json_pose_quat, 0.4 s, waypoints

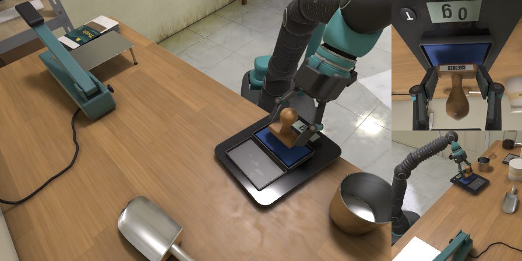R 627 -106 974, 29 -41 -87, 81 58 0, 61. Camera 955 -225 1376, -63 -12 -77, -6 99 -11
{"arm": {"position": [0.627, -0.106, 0.974], "rotation": [0.229, 0.442, 0.859, -0.120], "gripper": 0.061}}

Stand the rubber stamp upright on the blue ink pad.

{"arm": {"position": [0.627, -0.106, 0.967], "rotation": [0.228, 0.446, 0.857, -0.120], "gripper": 0.051}}
